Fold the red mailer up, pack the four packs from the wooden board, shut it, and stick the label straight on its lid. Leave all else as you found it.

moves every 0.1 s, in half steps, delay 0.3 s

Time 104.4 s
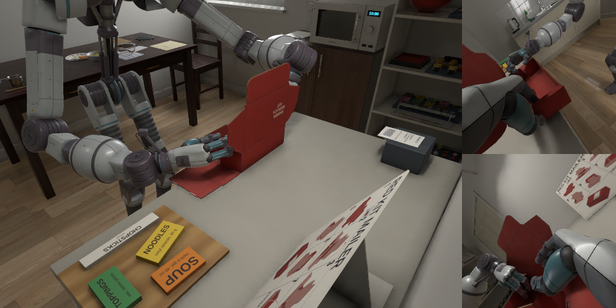C533 R488620453570500571570480431033t521532653i529585655m506586655e334633488 L529632490502600502573497568003t522451651i530427654m505429653e517596607

R508502496499494508500t497499500m499499499
R509476497493488516500m499499500
R509460497486482523500
R508456501481480525500t502500501
R509466505478478529500t503500500m501500500e489412379
R510470509477478531500 L500522500
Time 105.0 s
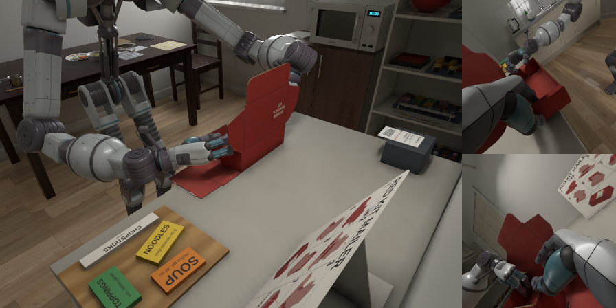C533 R488619453567505574573482434032t519532653i529584655m505584654e332630481 L529632490502600502573497568003t522451651i530427653m505429653e517596607

R510472509476478530500t501501500
R509476511476478528500
R508476513476478528500
R510476516476480528500
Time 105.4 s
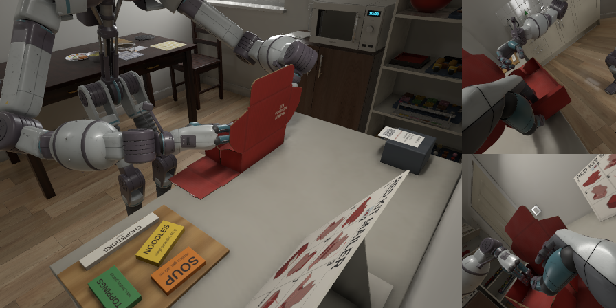C533 R489611455553528580585488448032t521531653i529584655m506584654e330614458 L529632489502600502573497568003t522451651i530427654m505429653e517595607

R512486529474492523500
R512500548469510517500
R510510566467520512500
R513510571466522508500
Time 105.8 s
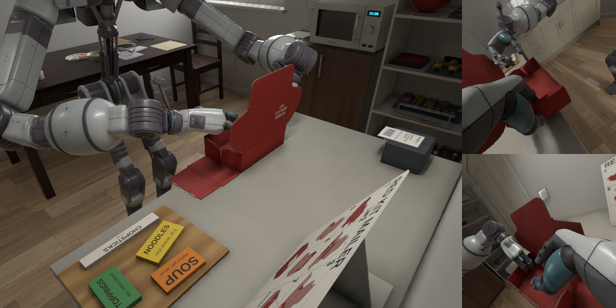C533 R490607459533550580593498463032t521532653i529584655m506584654e336600443 L529632489502600502573497568003t522451651i530427654m505429653e517595607

R514512572466522508500
R515514570466524508500
R516514568466524508500
R516520568465524510500
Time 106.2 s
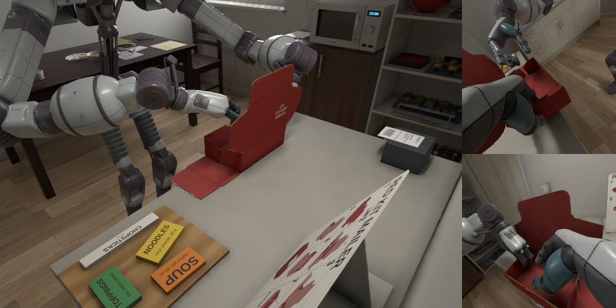C533 R492608470535569564589497454032t521532653i529584655m506584654e337596439 L529632489502600502573497568003t522451651i530427654m505429653e517595607

R521530559465524510500
R522546549467524510500t500501500i500499500
R523562539474518508500t500505500i500495500m500496500
R526572531i500494500
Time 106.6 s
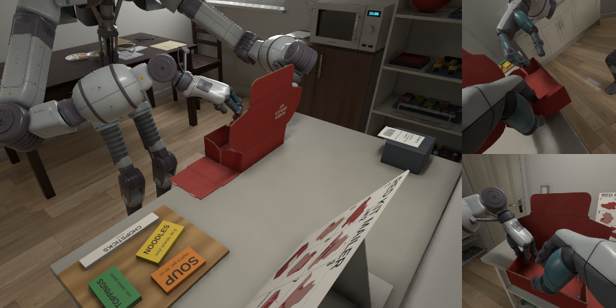C533 R495611485540585536579488440032t521532653i529584655m506584654e349608449 L529632489502600502573497568003t522451651i530427654m505429653e517595607

R526576523495502503500t500505500i501494500m500495500
R523572520t500504500m500495500e505524529
R522558522t500503499i500497499m500499500
R524544523t500500499i500499500
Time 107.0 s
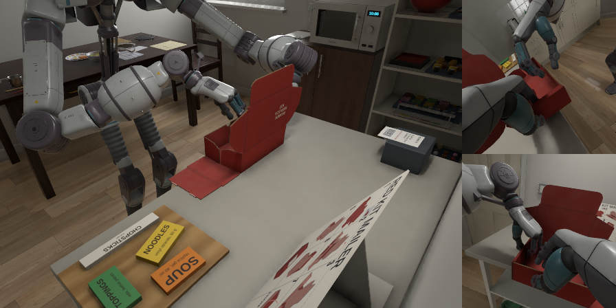C533 R499622492539590519573482434025t521536653i529580655m506581654e356615457 L529632489502600502573497568003t522451651i530427654m505429653e517595607

R529528528t500501500i500499500m500499500
R531516533t501507499i500496499m500497499
R524508523t501513497i500491497m500495499
R511504510t500499500i500502500m500499500
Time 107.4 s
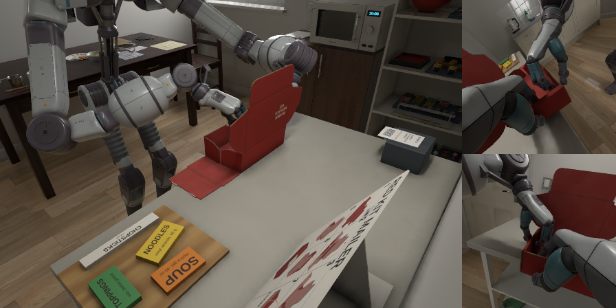C533 R503633496539590519573482434017t521540653i530576654m506579654e358620463 L529632489502600502573497568003t522451651i530427654m505429653e517596607

Ri500504501
Rt499492502i500506502
Rt500497501i500506502
R504502499
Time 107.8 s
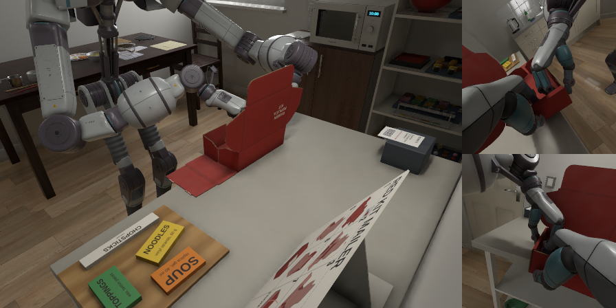C533 R508635501539590519573482434006t522547651i530571653m506575654e363622467 L529632489502600502574497568003t522451651i530428653m505428653e517595607

Rt500501500
Rt500504500i501499501m500497500 L500520500t503474489i499516493m501508497
Rt500505500i501497500m500496500 L500518500t503475489m501507497
Rt500505500i501497500m500496500 L500516500t503476490i500515494
Rt500504500i500496500m500496500
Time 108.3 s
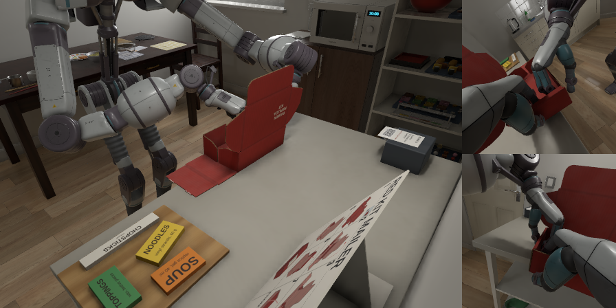C533 R507635501539590519573482434015t521540653i529574654m506576654e362622467 L529632489502600502574497568003t522451651i530428653m505428653e517595607

Rt500504500i500496500m500496500 L500512500t503477490
Rt500504500i500496500m500496500 Lt503479491i499513495m500506497
Rt499500500i500495500m500496500 L500510500t501490497i499506498m500503499
Rt500499500i500495500m500495500 Lt500500501i499500500m500501500
